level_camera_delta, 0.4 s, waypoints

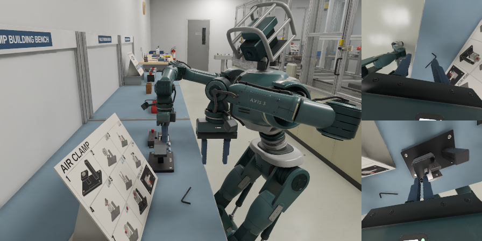R -63 388 989, 0 100 0, 8 0 100, 8. L 101 337 694, -1 100 -1, -100 -1 -5, 50. Base. Camera 517, 0 30 95, 100 0 0

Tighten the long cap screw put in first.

R499500499500610501492 L500500500 B500500500
